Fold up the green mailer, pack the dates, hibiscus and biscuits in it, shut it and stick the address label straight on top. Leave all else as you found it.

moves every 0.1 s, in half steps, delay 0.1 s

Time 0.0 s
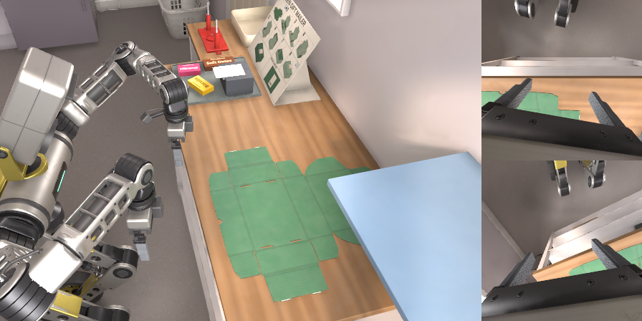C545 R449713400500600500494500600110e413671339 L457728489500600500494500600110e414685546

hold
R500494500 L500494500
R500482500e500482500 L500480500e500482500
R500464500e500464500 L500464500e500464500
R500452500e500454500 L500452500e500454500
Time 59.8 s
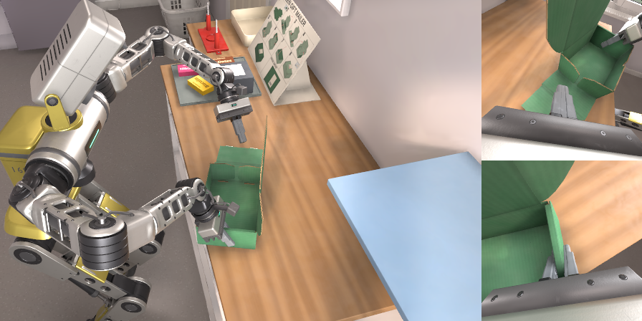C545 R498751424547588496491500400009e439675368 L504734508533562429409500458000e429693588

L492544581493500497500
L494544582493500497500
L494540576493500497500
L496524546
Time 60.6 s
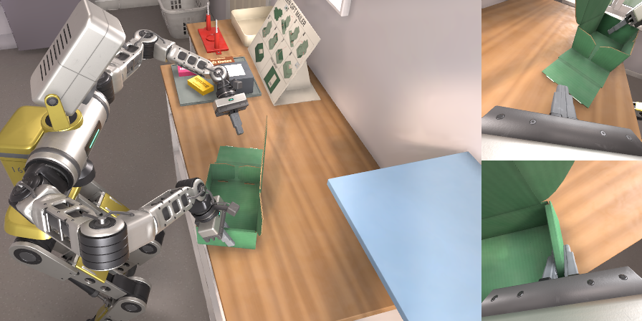C545 R498751424547588496491500400009e439674368 L502745530535556425410500457000e416699594

R501498498510500498500 L500526494498502499500
R499498497513500499500 L499532491
R499500497513500499500 L498530488498500499500
L496516464
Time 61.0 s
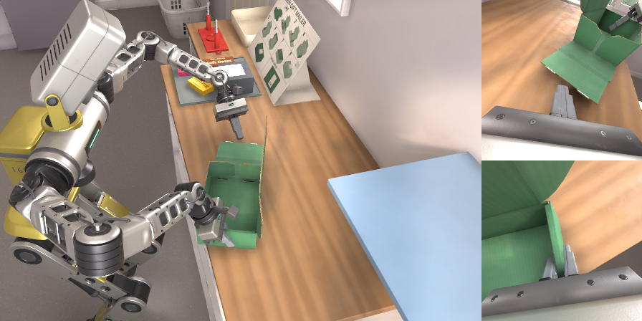C545 R498750423547588502491507401009e437676365 L502750528535555424409500458000e417700594

L493498439e520494493
R499500502498500499500 L495474439506500502500e522480494
R499500502496500500500 L498456454511500505500
R500500506494500500500 L501448457515500506500
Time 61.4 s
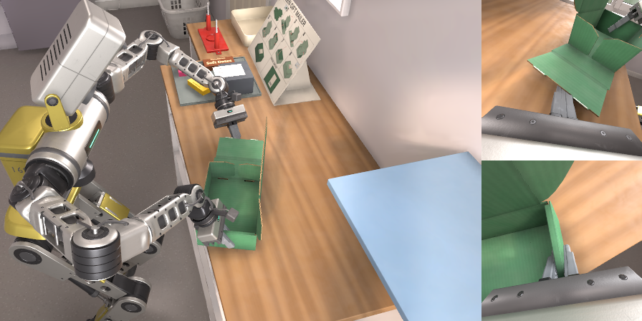C545 R498751422547588500491505401009e437676365 L501746517534558426409500458000e421698592

R501500509496498500500 L505450458516496509500
R501500509496498500500 L506454455518494510500
R501500509497496501500 L505456452518494510500
L502460449516496509500
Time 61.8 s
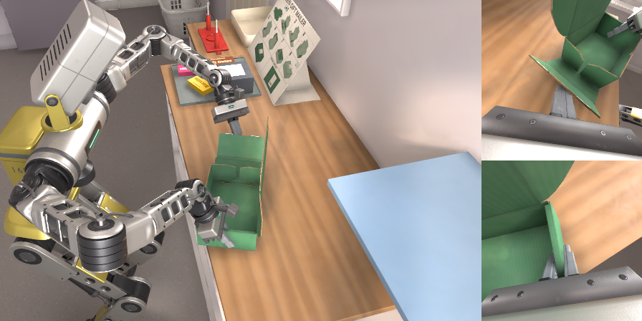C545 R498751423547588496490500400009e439675368 L502736508533569435411500455000e428691589

R498500504500498500500 L500460448513494505500
L497464445511494505500
L496470442508494506500e537456464
L495478439507494505500
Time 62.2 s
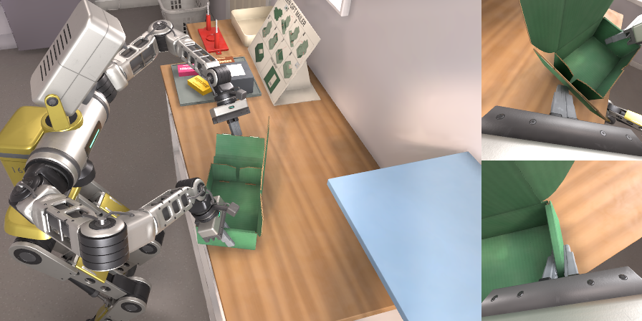C545 R498751423547588495490500400009e439675368 L502729498532575442412500452000e434685584

L496484438507492503500
L497498440506482502500
L502510444505470504510
L503518456505464504509
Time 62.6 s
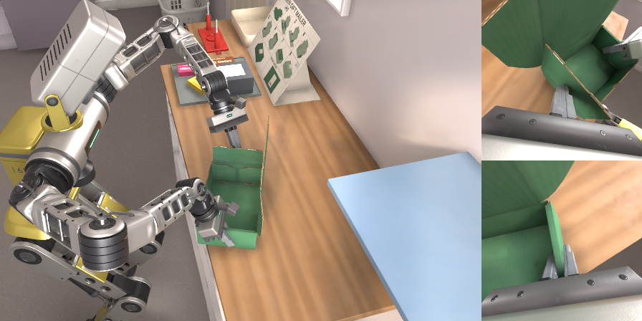C545 R498751423547588496491500400009e439675368 L501728484537579451420500440002e444674572

L506522470505462504517
L508522482503462503500
L507522488500464504520e518478458
L506518496500462504500
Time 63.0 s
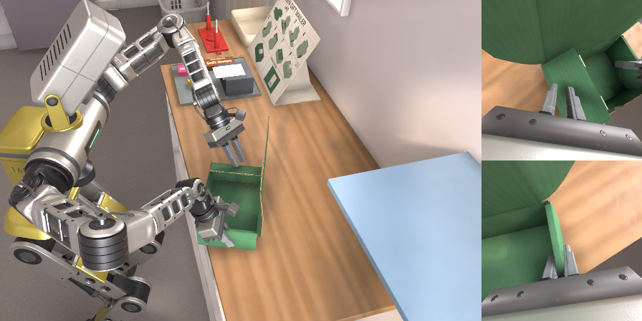C545 R498751423547588495491500400009e439675368 L503732479546581465439500421037e449668562

L505514504502462505518
L504512510502462505500
L503514512502462505500
L501526513504462506500
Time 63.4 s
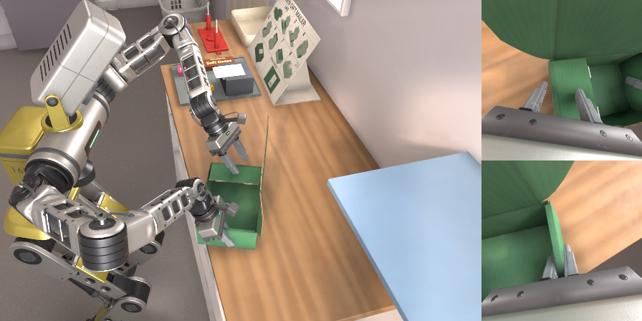C545 R498751423547588496491500400009e439675368 L503734480551584479463499407055e451666556

L502542512504464510505
L500550511503464512500
L501548509503466512500
L500534506503478508500
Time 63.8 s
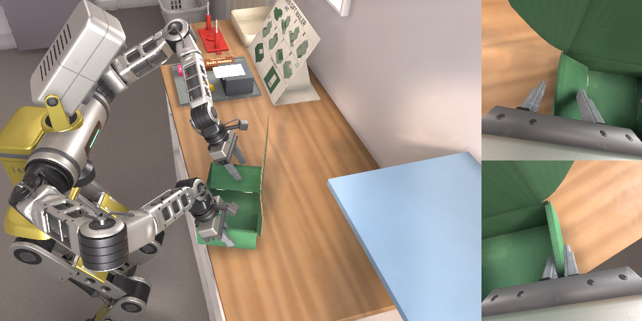C545 R498751424547588496491500400009e439675368 L503741482549587492485499401060e454667551

hold
hold
hold
L502514501
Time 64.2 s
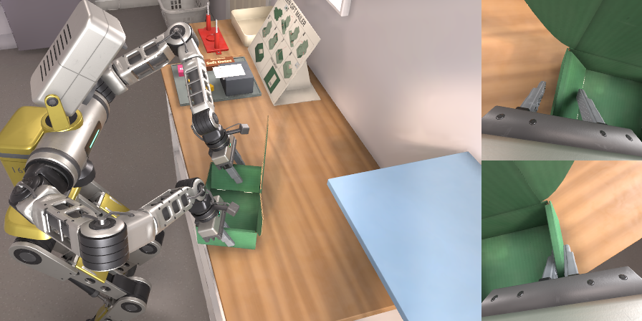C545 R498751424547588496491500400009e439675368 L503744482547588496491500400060e456668548

L502524501500502500497e505506493
L500526500
L499520502502500501477
L500514506
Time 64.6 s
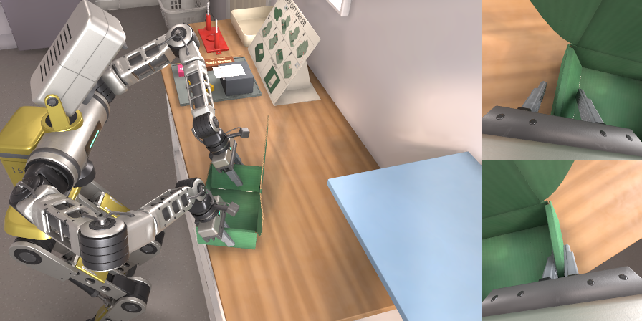C545 R498751424547588496491500400009e439675368 L503748482547588495490499400044e457669547

L502506510
hold
hold
L501504507
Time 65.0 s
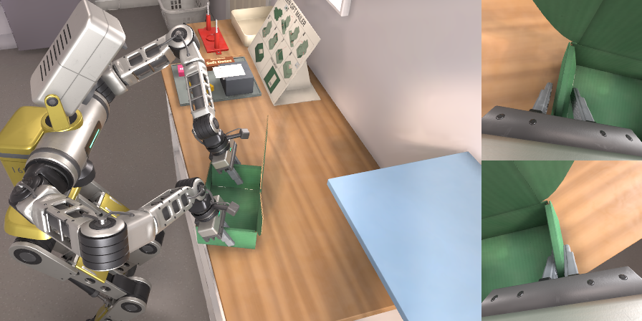C545 R498751424547588496491500400009e439675368 L503749482547588495490499400036e457670547

L501504507502500501470
hold
hold
hold
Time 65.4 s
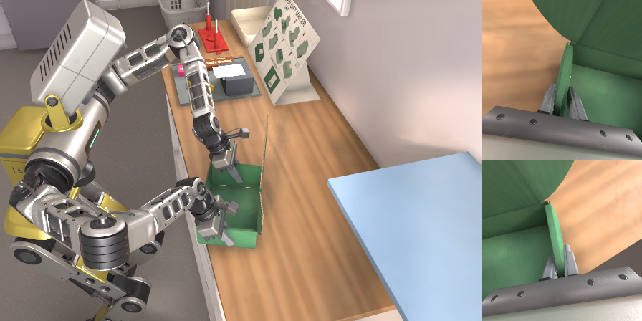C545 R498751424547588496491500400009e439675368 L503749482547588493490498401021e457670548

hold
hold
L501512503
L500518500
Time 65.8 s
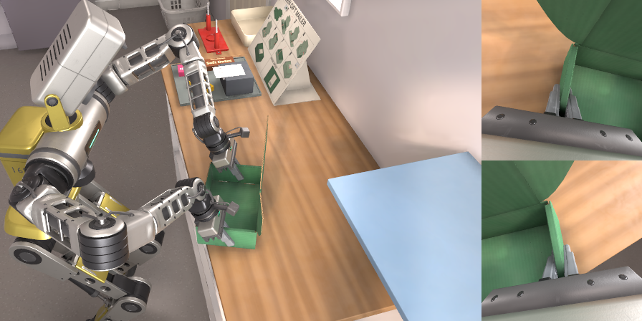C545 R498751424547588496491500400009e439675368 L504749483547588495491500400009e457670548

L500526500
L500536500499500502497
R503500499 L500544500
L497552501501500503500
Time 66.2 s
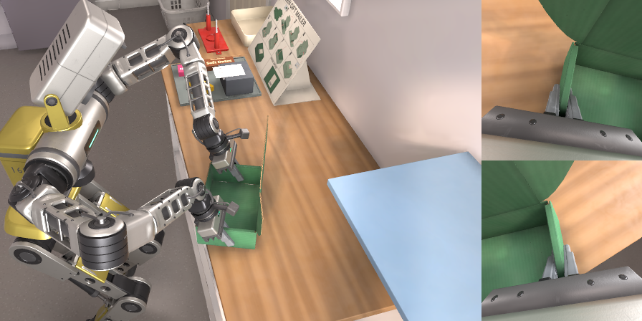C545 R498751424547588496491500400009e439675368 L504750483548588495491500400010e458671548

L497550501
hold
L502542501500500496510
L502542501500500496508
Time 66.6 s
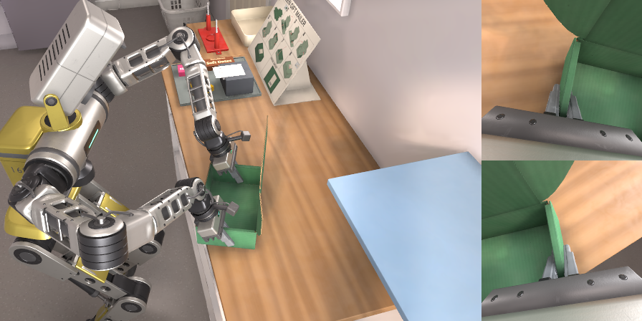C545 R498751424547588496491500400009e439675368 L503752483544590496490500400019e458672547

hold
hold
L506538502
L507544503
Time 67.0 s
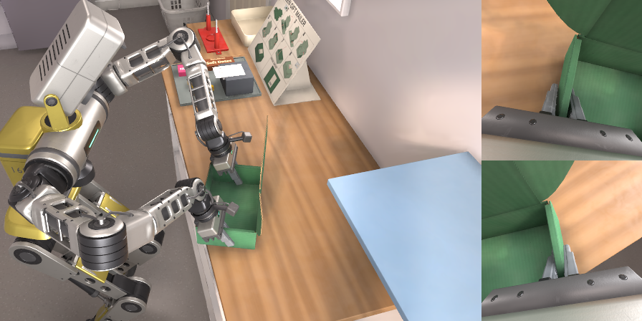C545 R498751424547588496491500400009e439675368 L503752483542591495490499401017e458672547

L507548503
hold
hold
hold
L507540505
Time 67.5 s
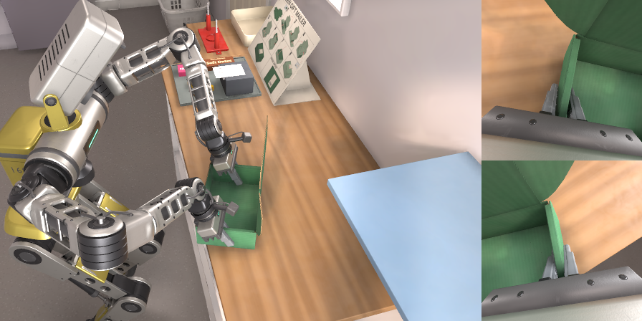C545 R498751423547588495491500400009e439675368 L503753483542591494489499401017e458673547

L507526505
L507510505e500496496
L509494504e496488498
L507488503
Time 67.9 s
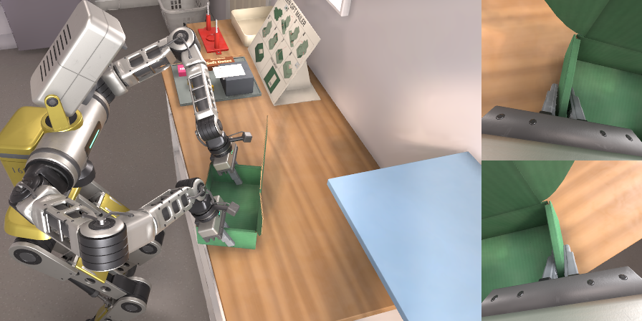C545 R498751424547588496491500400009e439675368 L503752483542590495490500401017e458671547

L506490500
hold
hold
hold
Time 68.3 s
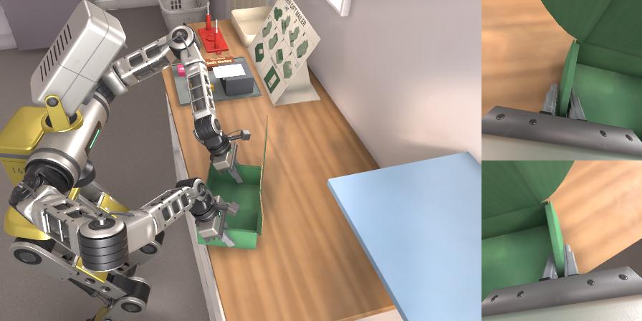C545 R498750423547588496491500400009e439675368 L504751483546589496491500400017e457671547

L475454502498500499517
L453412508498500499520
L445398527500498500500
R503500503 L449414548501498503506e443456558
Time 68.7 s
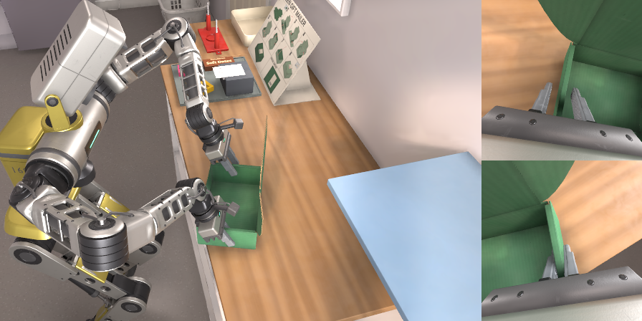C545 R498750423547588496491500400009e439675368 L496736486547588496491500400037e451663554

R521500513500498500500 L461444581500496504500e438480580
R537500525 L474474608500492506506e433510596
R545502532500498500500 L482492620499492508500e429530600
R542502529500498500500 L482494620500492506506
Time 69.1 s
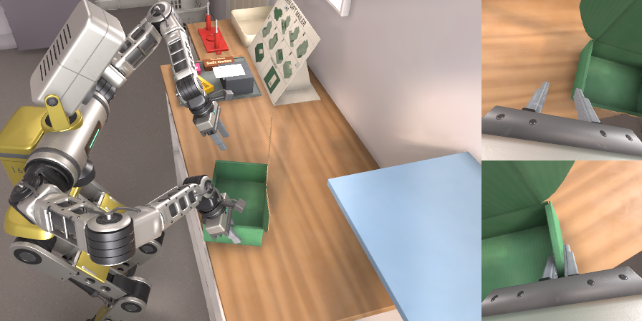C545 R505751428547588496492500400009e443675373 L489728507544590497495499400049e437664573

R527500518500498500500 L482492620501492507500
R510500507501498498526 L483494623501492507506e423574580
L483494623501492507500
R496494498500500500500 L483494623500492506506
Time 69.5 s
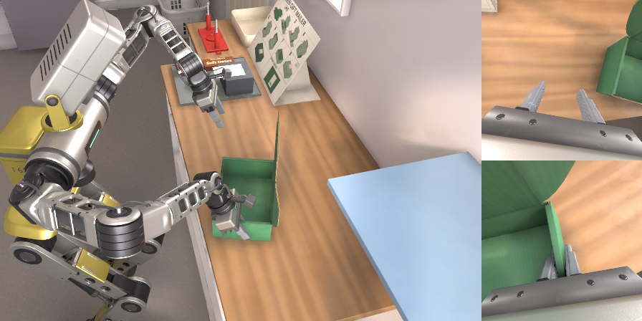C545 R508751430547588497494500400035e445676375 L486726533540592499501499400061e420678590

R477458499e483470493 L483494621500492506500
R458420502 L483494623501490507505
R455412498500494494500 L483492623501490507500
R465430491504488486500 L483492623501492507506
